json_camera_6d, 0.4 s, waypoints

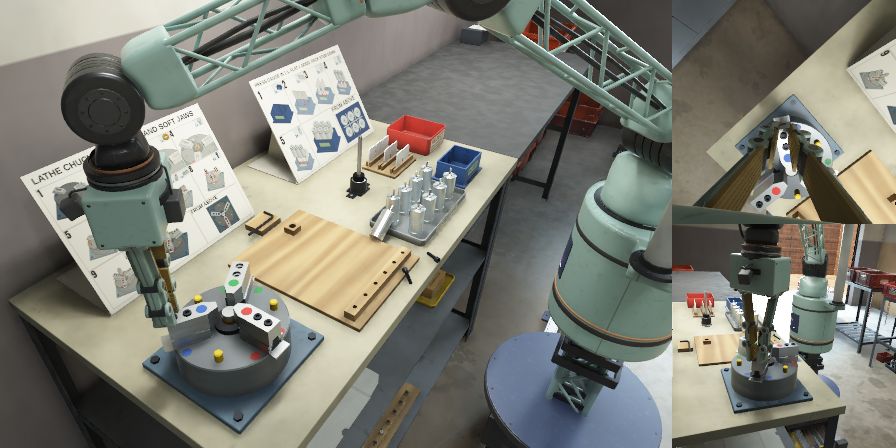R -267 131 751, -1 81 58, -12 -58 81, 18. Base. Camera 701, 1 -81 -58
{"arm": {"position": [-0.267, 0.131, 0.751], "rotation": [-0.993, 0.065, -0.099, -0.119, -0.579, 0.807], "gripper": 0.018}, "base": [0.000, 0.000, 0.000]}

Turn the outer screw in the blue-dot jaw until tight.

{"arm": {"position": [-0.265, 0.134, 0.746], "rotation": [-0.696, 0.417, -0.585, -0.718, -0.408, 0.563], "gripper": 0.018}, "base": [0.000, 0.001, 0.000]}
